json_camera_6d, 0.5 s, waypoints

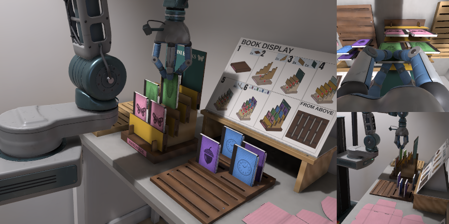R 7 -119 894, -7 93 37, 11 -36 93, 12, tips 0 -15 156, 15 0 157, 0 15 157, -15 0 156. Base. Camera 492, 8 -93 -36
{"arm": {"position": [0.007, -0.119, 0.894], "rotation": [-0.992, -0.104, 0.076, 0.109, -0.358, 0.928], "gripper": 0.012, "thumb": [0.000, -0.015, 0.156], "index": [0.015, 0.000, 0.157], "middle": [0.000, 0.015, 0.157], "ring": [-0.015, 0.000, 0.156]}, "base": [0.000, 0.000, 0.000]}

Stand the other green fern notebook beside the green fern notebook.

{"arm": {"position": [0.004, -0.106, 0.911], "rotation": [-0.992, -0.106, 0.074, 0.108, -0.363, 0.926], "gripper": 0.000, "thumb": [0.000, -0.005, 0.152], "index": [-0.002, 0.000, 0.148], "middle": [0.000, -0.002, 0.148], "ring": [0.000, 0.000, 0.148]}, "base": [0.000, 0.000, 0.001]}
